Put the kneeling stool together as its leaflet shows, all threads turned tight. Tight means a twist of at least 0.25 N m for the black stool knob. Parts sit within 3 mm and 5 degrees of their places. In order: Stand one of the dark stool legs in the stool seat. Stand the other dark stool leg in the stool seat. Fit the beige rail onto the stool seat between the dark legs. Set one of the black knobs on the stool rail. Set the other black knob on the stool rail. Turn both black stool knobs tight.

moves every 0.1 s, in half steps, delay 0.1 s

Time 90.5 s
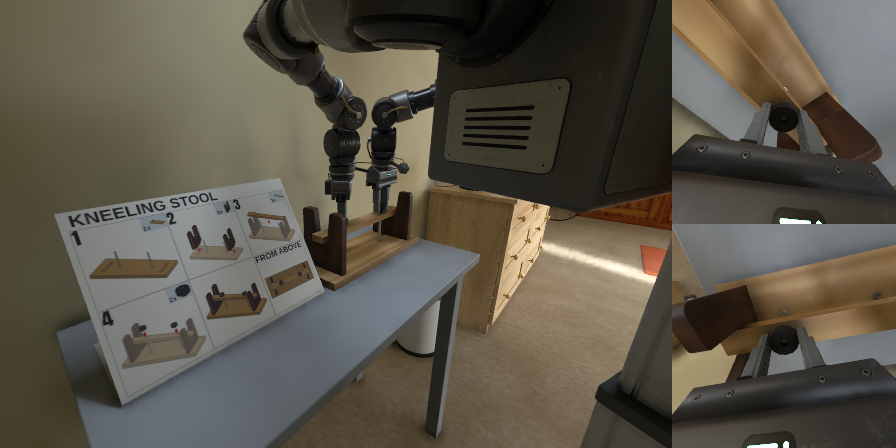C519 R534564481500600500432500427037e586473459 L503564446501600500486500401037e474459403

R501500498500576500500e498494499 L499500502500576500500e499504497
R501500498500576500500 L499500502500574500500
R501500498500576500500e496498500 L499500502502576501500e498504499
R501500498498574499500 L499500502502574501500
R501500498498574499500e495496497 L499500502502574501500e499500497
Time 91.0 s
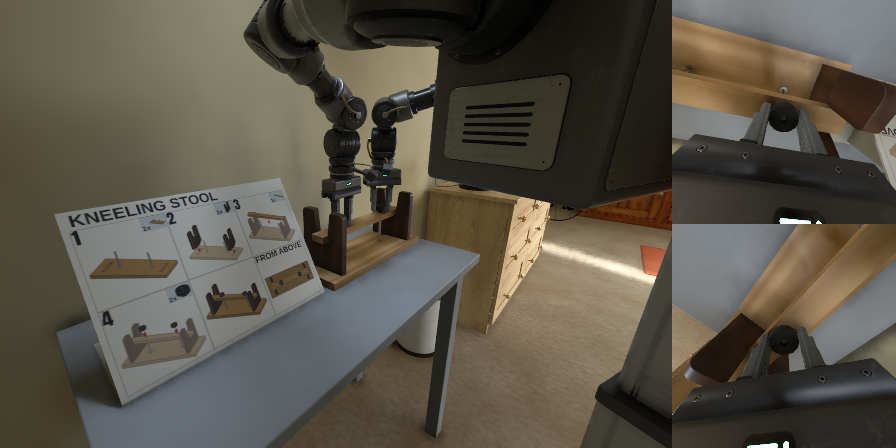C519 R534564481500600500402500482037e586473459 L502564446500600500429500429037e474459404

R500500500500576500500 L499500502500576500500e497508498
R500500500501572498500e499498497 L499500502500574500500
R500500500501558498500e494494499 L501500503500558500500
R501500498500540500500 L500500500500540500500
R501500498500530500500 L500500500500530500500e500500500
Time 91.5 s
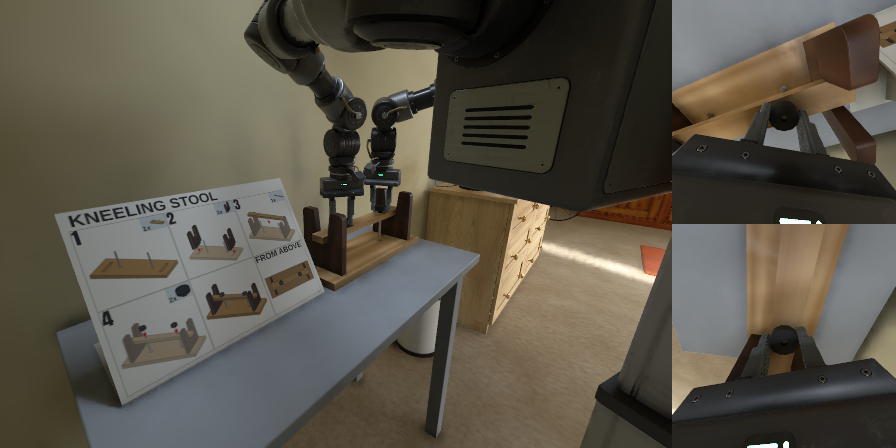C519 R534564481500600500407500537037e586473459 L502564446500600500403500477036e474459404

R500500500500496500500 L500500500500496500500e500500500
hold
hold
hold
hold
R500500500500528500500 L500500500500528500500e500502500
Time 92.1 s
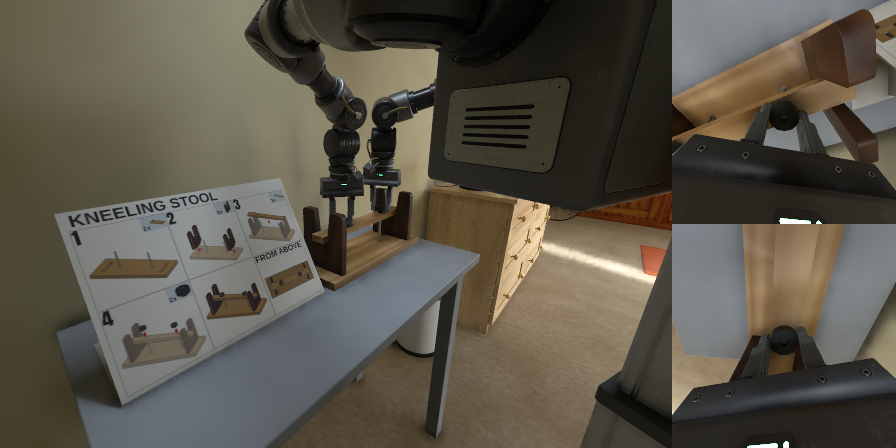C519 R534564481500600500408500538037e586472459 L502564446500600500402500478036e474458404

R500500500500552500500e498502499 L500500500500552500500e495506497
R500500500500548500500 L500500500500548500500
hold
hold
R500500500500502500500
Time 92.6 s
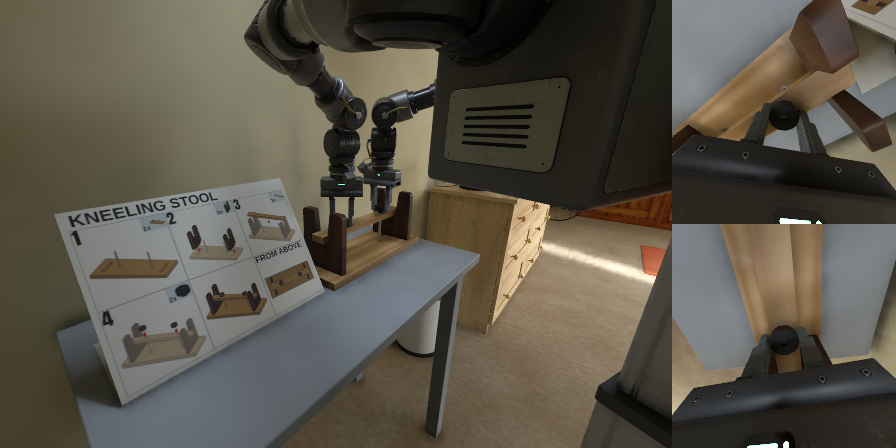C519 R534564481500600500420500560037e586473459 L502564446500600500400500502036e474459404

hold
R500500500500512500500
R500500500500532500500
R500500500500546500500e497496501
R500500500500552500500
R498500499500552500500
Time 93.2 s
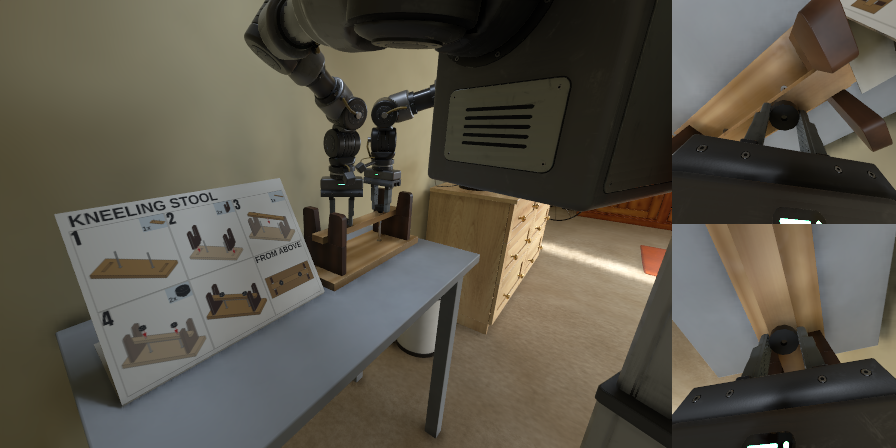C519 R534564481500600500431500573037e586473459 L502564446500600500400500502036e474459404

R498500499500556500500e501500498
R498500499500544500500
R498500499500526500500
hold
hold
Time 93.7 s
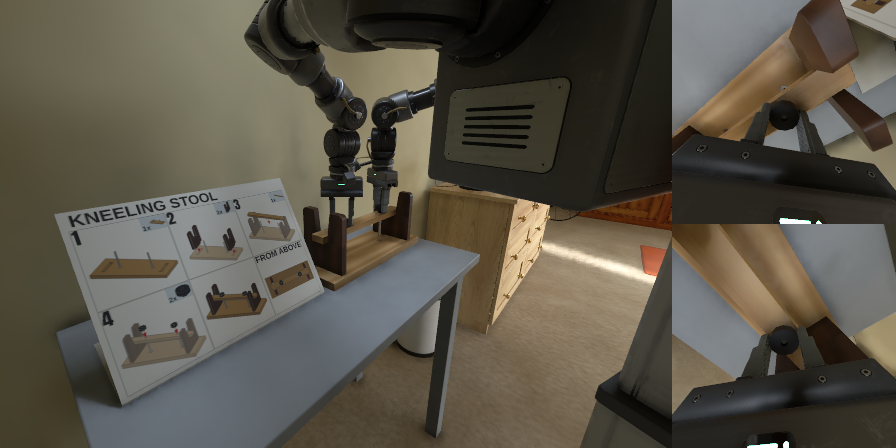C519 R534564481500600500460500592037e586473459 L502564446500600500400500502036e474459404

hold
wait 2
R499502502
hold
hold
R501502503500522500500
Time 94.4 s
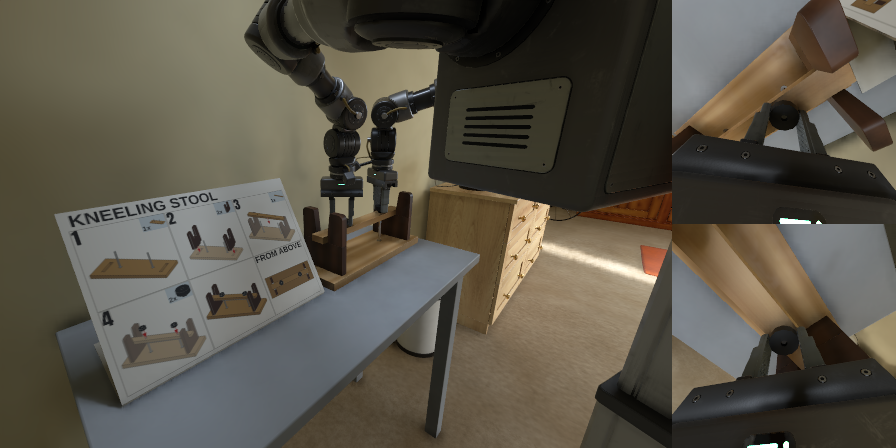C519 R534564481500600500461500592037e585473459 L502564446500600500400500503036e474459404

R501502503500544500500
R499502502500558500500e498498499
R497500501502554501500
R497500501502536501500
hold
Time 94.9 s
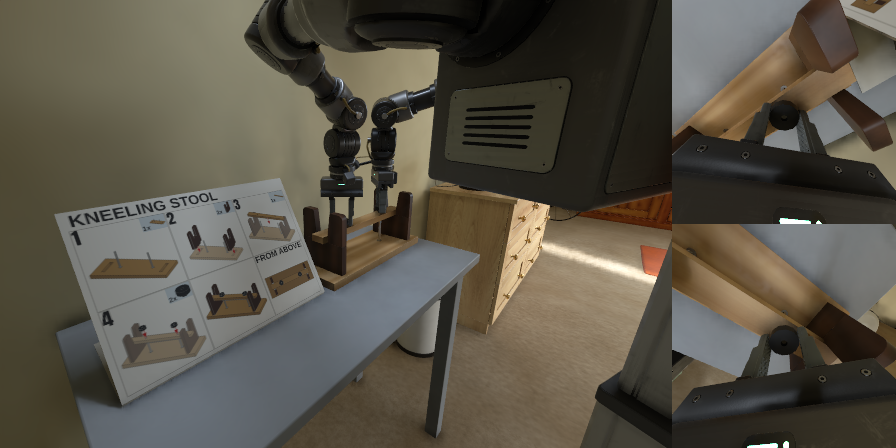C519 R534564481500600500494500600037e586473459 L502564446500600500400500503036e474459404

R499500502500504500500
hold
hold
hold
R499500502500526500500e498496499
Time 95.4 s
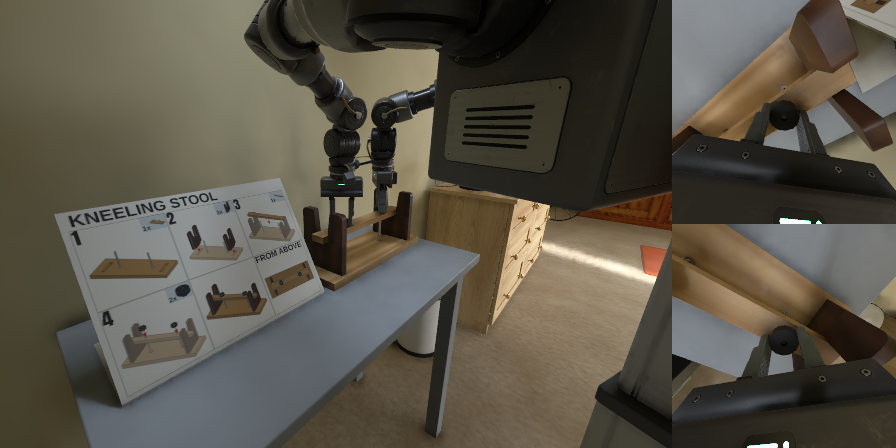C519 R534564481500600500498500600036e586473459 L502564446500600500400500503036e474459404

R499500502500552500500
R499500502500570500500e501502498
R500500500500572500500e500498500
R499500502500572500500
R499500502500568500500e498500499
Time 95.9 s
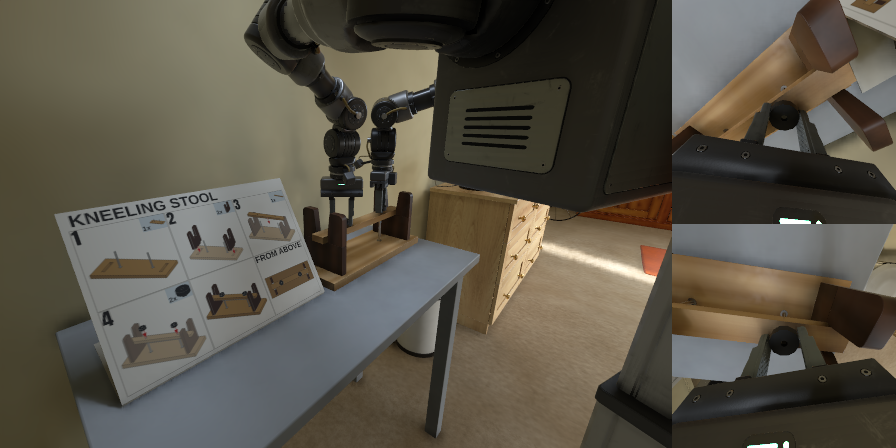C519 R534564481500600500541500591038e586473459 L502564446500600500400500503036e474459404

R500500500500546500500
hold
hold
hold
R500500500500502500523 L499500497500502500524
hold
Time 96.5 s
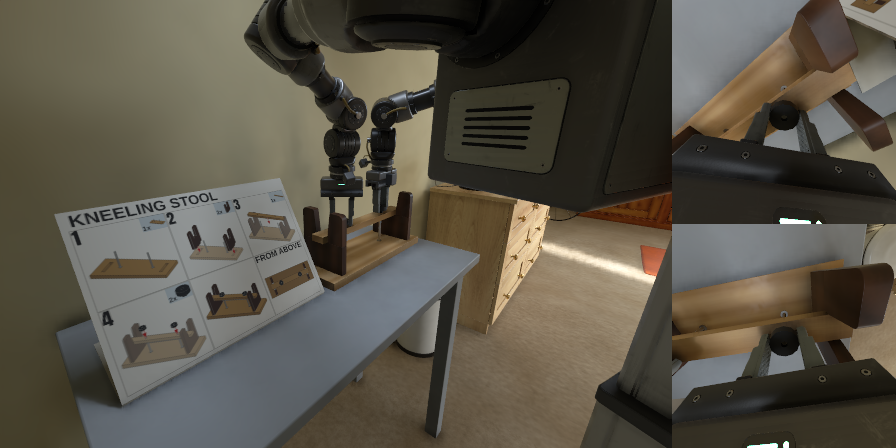C519 R533564481500600500562500578036e585473459 L502564446500600500400500503036e474459404

hold
hold
hold
hold
R501494498 L500494500
R501482498 L500484500
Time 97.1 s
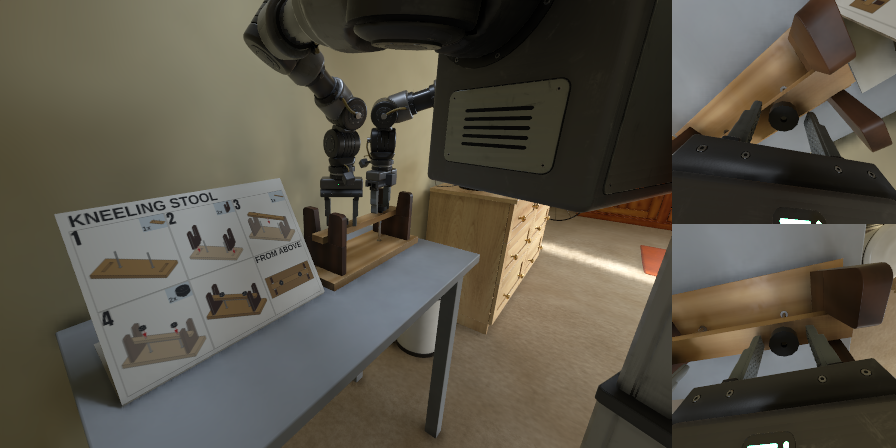C519 R533564481500600500563500578060e585473459 L502564446500600500400500504060e474459404

R500460500e504468505 L500462500
R500436500e507444504 L502436501
R500414500e508422503 L500414500
R501404498e508414498 L501402498
R500412500 L501412498
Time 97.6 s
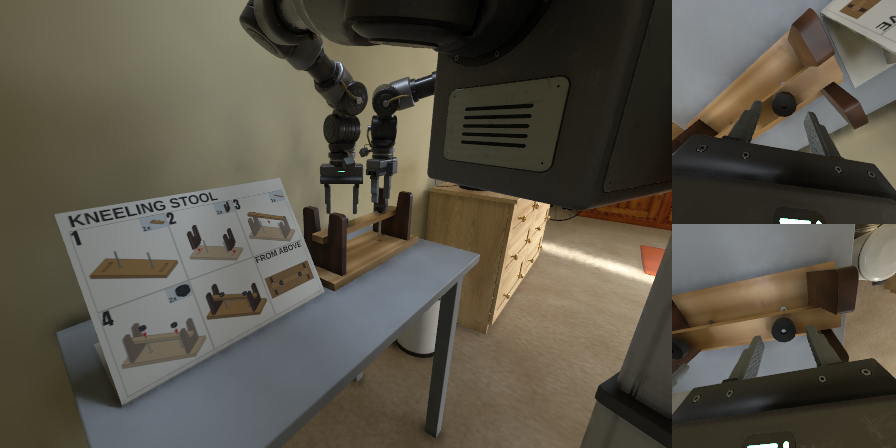C519 R534553481500600500563500578060e587464459 L502553446500600500400500504060e473451402

R501434498 L500434500
R500462500 L500464500
L499486502
Re495492497
R500500500
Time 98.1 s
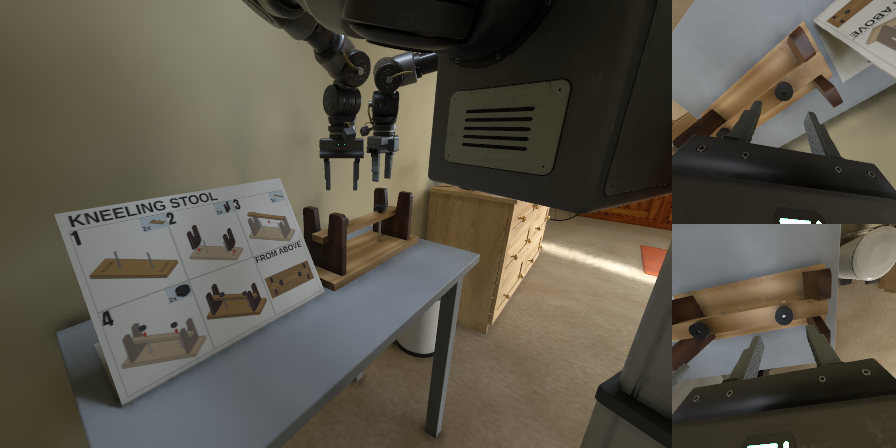C519 R534539481500600500563500578060e588453459 L502539446500600500400500504060e472442399

L501500498
hold
hold
hold
hold
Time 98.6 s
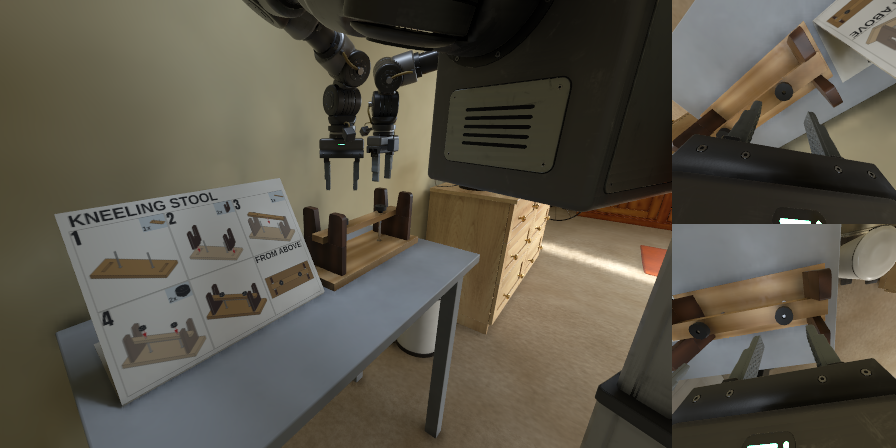C519 R534539481500600500563500578060e588452458 L502539446500600500400500504060e472441399

hold
hold
hold
hold
hold
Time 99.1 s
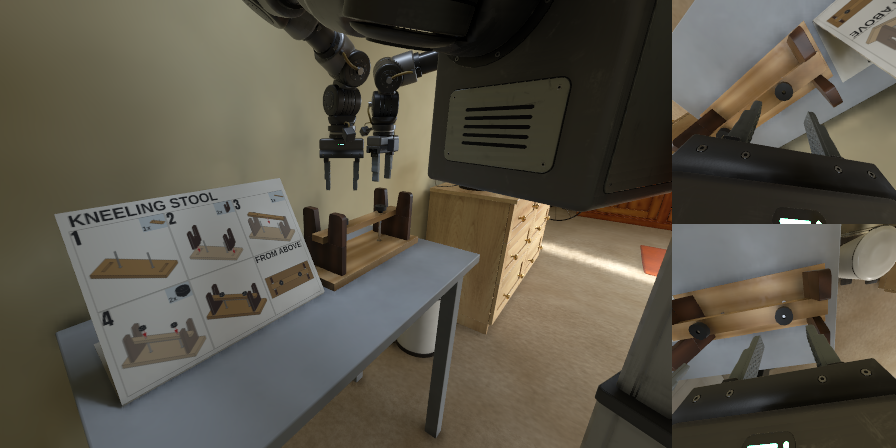C519 R534539481500600500563500578060e588452458 L502539446500600500400500504060e472441399

hold
hold
hold
hold
hold
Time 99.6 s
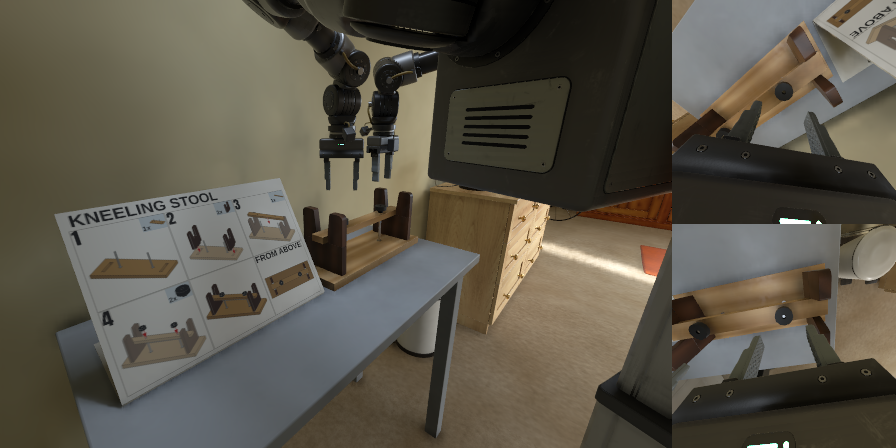C519 R534539481500600500563500578060e588452458 L502539446500600500400500504060e472441399

done
